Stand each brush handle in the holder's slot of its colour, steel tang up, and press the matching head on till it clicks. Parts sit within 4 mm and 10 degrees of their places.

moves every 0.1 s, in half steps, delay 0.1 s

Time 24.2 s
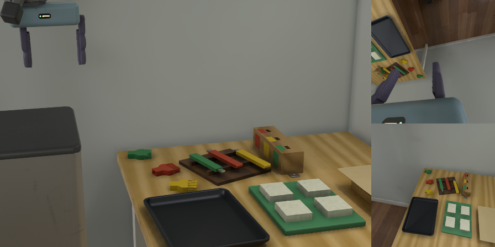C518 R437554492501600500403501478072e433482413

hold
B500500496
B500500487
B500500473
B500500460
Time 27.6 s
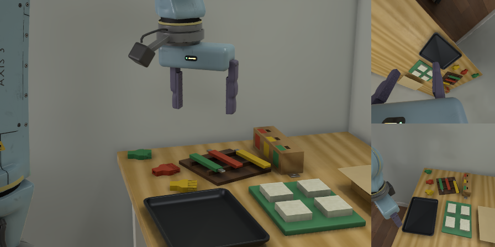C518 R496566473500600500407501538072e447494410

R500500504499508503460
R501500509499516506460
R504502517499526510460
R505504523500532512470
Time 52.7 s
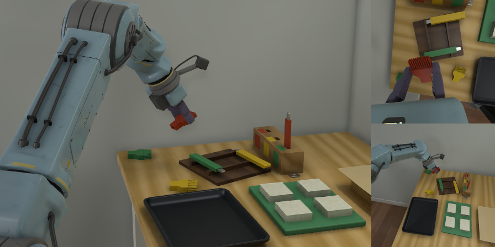C518 R502603575552582524552492415042e464539484

R576458496516510466500
R578464495516508466500
R581468493517508463500
R581470493517508463500
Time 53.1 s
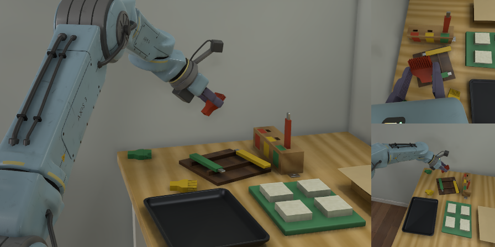C518 R519593574573563528544490411042e462537483

R578476495516508466500
R577480493516508466500
R574484493516510466500
R568492494515510464500
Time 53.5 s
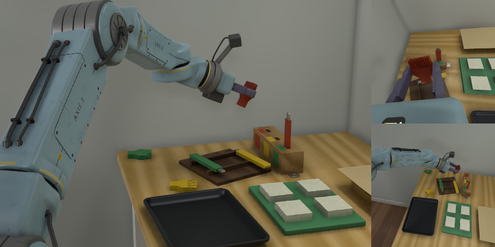C518 R536588573587538530536491407042e460541486

R561498494515508464500
R552502495516508466500
R546504494516508466500e508562528
R536508496514506470500
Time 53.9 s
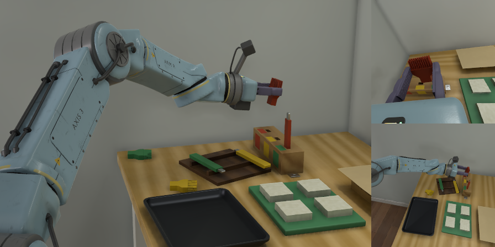C518 R551587572596507526527495404042e461555494

R526508495511506476500
R513508499506504484500
R508510497503502491500
R503508498502502496500
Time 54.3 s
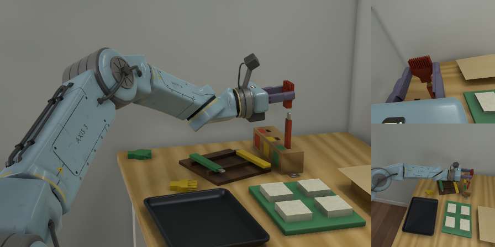C518 R555588571597491523523498403042e462563497

R502506499
R500504500
hold
R500502500
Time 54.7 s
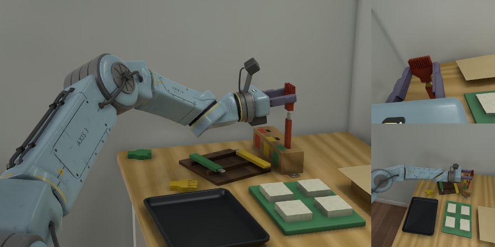C518 R556589571597489523523498403042e462565498

hold
hold
hold
hold
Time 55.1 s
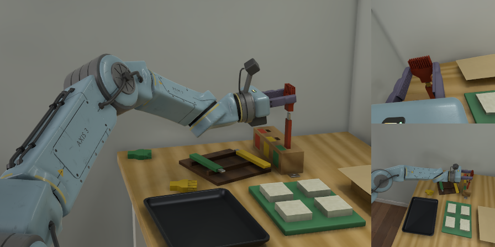C518 R556590571597489523523498403042e462565498

hold
hold
hold
R500502500
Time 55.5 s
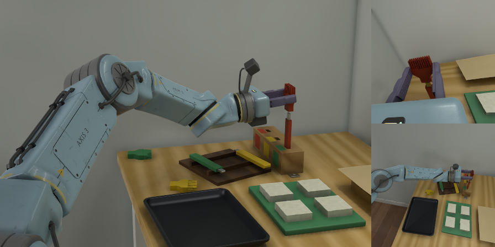C518 R556590571597489523523498403042e462565498

R499506503501502497500
R499508503
R501510502
R502508499
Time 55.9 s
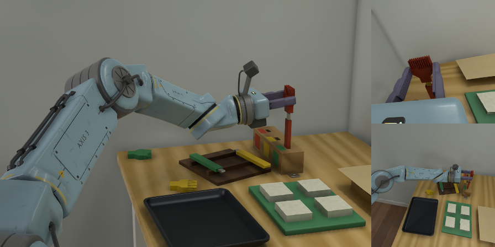C518 R556591572597488522522498402042e462567498

R500510500
hold
hold
hold
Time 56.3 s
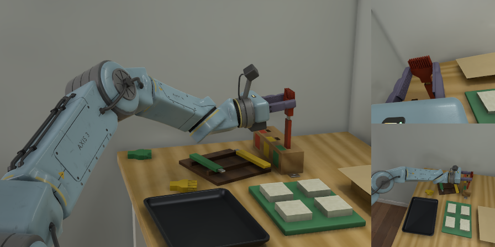C518 R556592571597488522522499402042e462568498

R500504500
R500506500500500500510
R500504500500500500507
hold
hold
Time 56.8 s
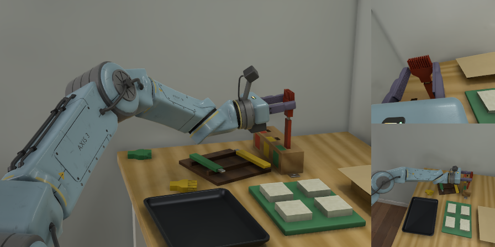C518 R556593572597488522522499402051e462568499

hold
R501500497
R501502494500498500500
R502510496498492504500
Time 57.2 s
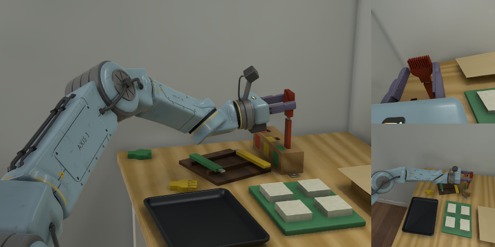C518 R556593571597488522522499402049e462568499

R504520500497484509500
R504530507496476512500
R503536515496470512500
R503540515496466512500
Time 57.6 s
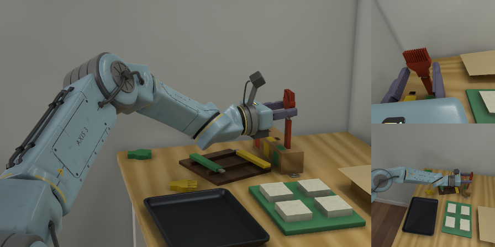C518 R556598572593495536535498407049e462564497

R502540511494466513477
R501540509493468514500
R501538509493468512500
R502524506494474509500
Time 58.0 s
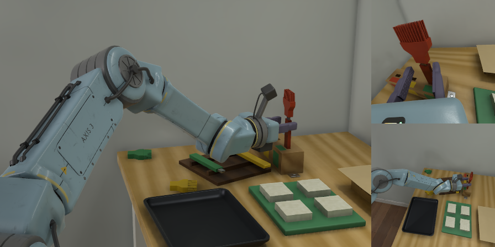C518 R557608574582507557557498418034e465561495

R500510504495480508500
R499502503498488504500
hold
R499500503500498500500
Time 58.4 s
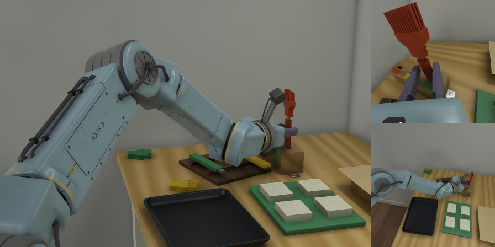C518 R557610575574512566567498426026e472558492

hold
hold
hold
R497500499500500500474
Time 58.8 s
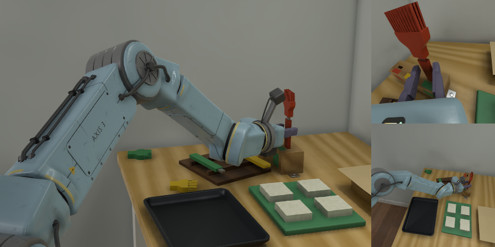C518 R557610575573512567567498426026e472558492

hold
hold
hold
hold
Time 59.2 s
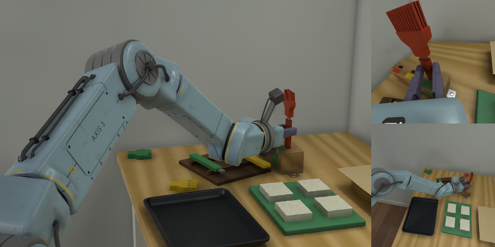C518 R556610575573512567567498426019e472557492

hold
R500492500
R501482502
R500470500
R500460500
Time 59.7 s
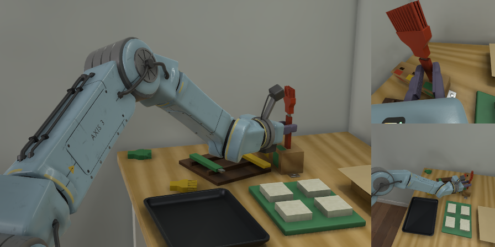C518 R557608575573512567567498426019e472556492

R500456500
R498456501
R499464506
R498470511
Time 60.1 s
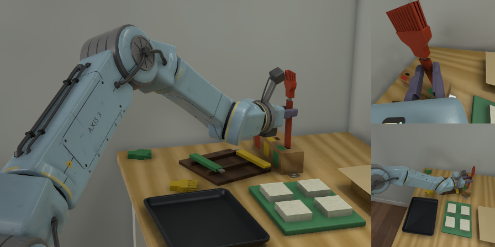C518 R556597575574512567567498426019e471550489

R495484529
R490492547
R487500561
R486500566502500499500
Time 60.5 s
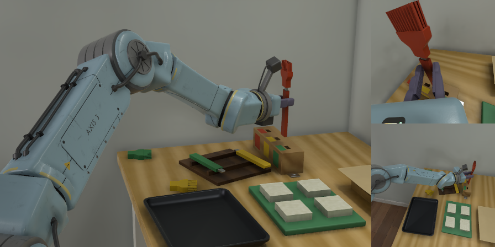C518 R554595585574512567567498426019e469556493

R487500561
R487502554e503556519
R490500547e515550512
R492502543e525548505
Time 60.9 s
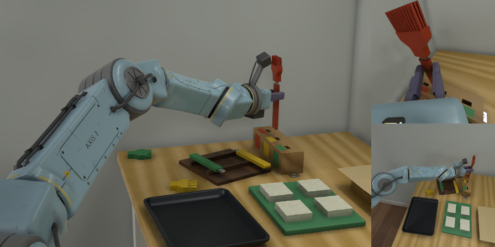C518 R552595596574511567567498426019e468566497

R492504539
R492504536
R497504525
R500504512
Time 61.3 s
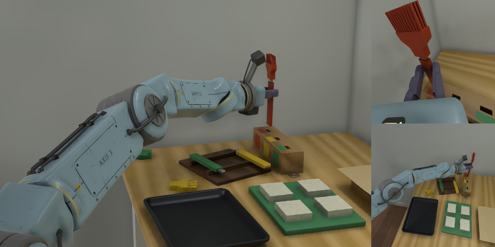C518 R550596604573511567567499426019e474577498

hold
R498502501
hold
hold
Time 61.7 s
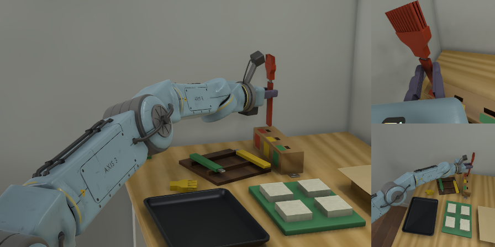C518 R550597605573511567568498426019e477581497

hold
R500506500
R499512503
R499516503
R500516500
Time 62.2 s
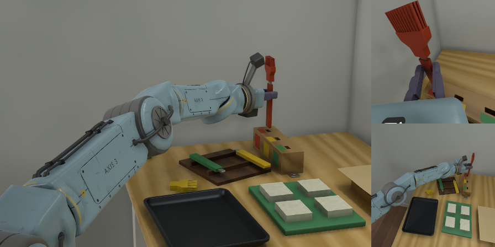C518 R549598605573511567568498426019e477583498

R500520500500498500500
R500526500
R500532500
R500532500
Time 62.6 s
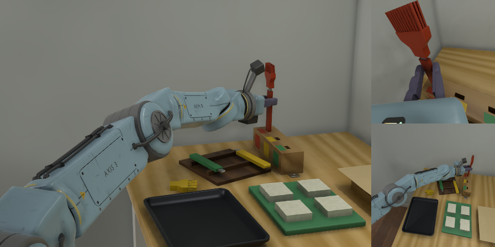C518 R550602605573511568568499427019e476585498

R500530500
R500526500
R498516501
R500510500
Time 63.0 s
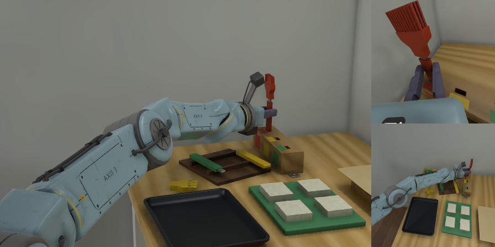C518 R549609605573511568568499427018e476589498

hold
hold
hold
R500500500500500500514
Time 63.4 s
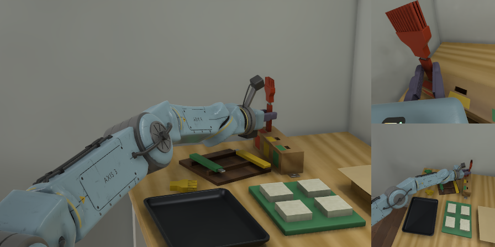C518 R549610605573511568568498427018e476590498

hold
hold
hold
hold
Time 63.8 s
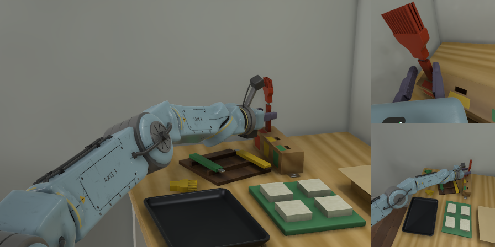C518 R549610605573511568568498427033e476590498

R502498499499500503500
R502492496499498503500
R503480493500498500500
R501470494503500498500
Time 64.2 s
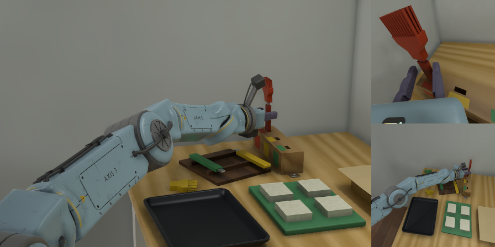C518 R550610605572512568569499427033e476588498

R502464496504500495500
R502466499502500496500
R500474500503500498500
R500486500
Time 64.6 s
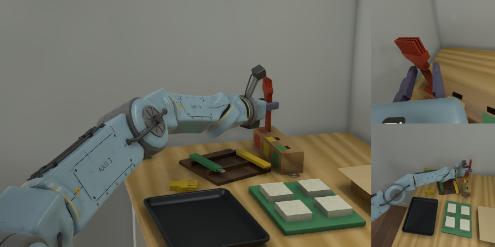C518 R550603604572509568569499427033e474583499

R500496500
hold
hold
hold
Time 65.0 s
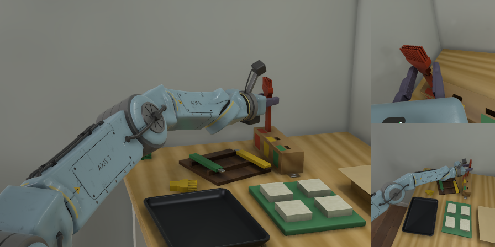C518 R550601604572508569569499427033e474582498

R496498500
R492496503500500500467
hold
hold
hold
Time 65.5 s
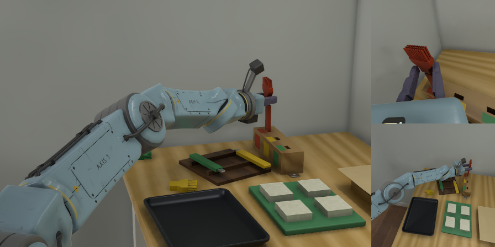C518 R549600604572508569569499427025e473582499

R500500500
hold
hold
R503504501495498503500
R504506502490498507500
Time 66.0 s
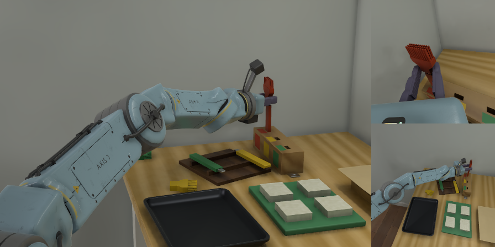C518 R549600604572508569569499427024e473582499

R503506501494498506500
R500510500
R498516501
R500518500
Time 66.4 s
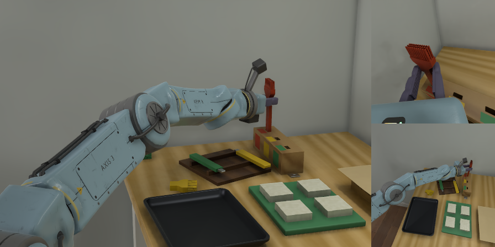C518 R549602604571513569570499428024e475582498

R500512500
hold
hold
R501502502
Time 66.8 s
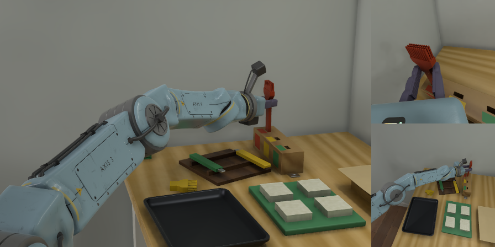C518 R549602604571512569570499428024e475582498

R501494502
R502488499498502501500
R500484500
R500490500500500500500
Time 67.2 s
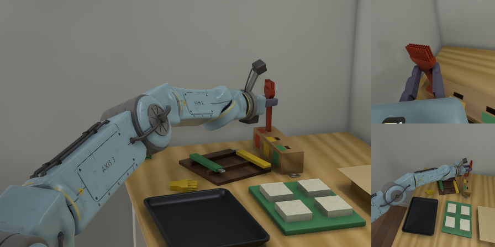C518 R550601605571513569569499428024e476582498

R500496500
hold
hold
hold
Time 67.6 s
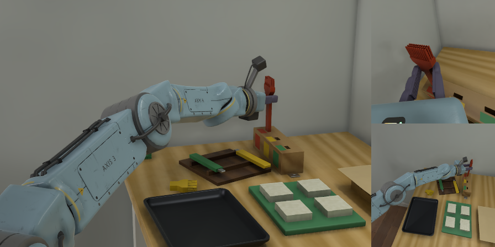C518 R550600605571513569569498428024e476581498

R500508500
R500514500
R500514500
R500508500500500500510
R500504500500500500509
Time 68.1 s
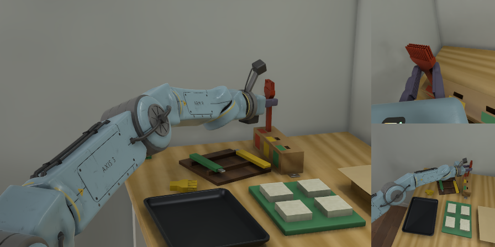C518 R550602604571513569569498428024e476582498

hold
hold
hold
R502500499
R503500498
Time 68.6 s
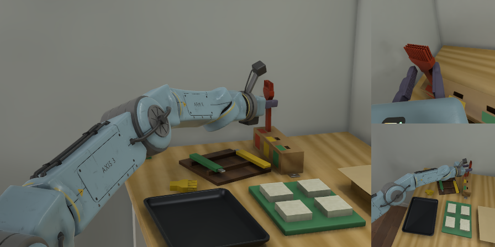C518 R550603605571513569569498428033e476583498

hold
hold
hold
R490502495
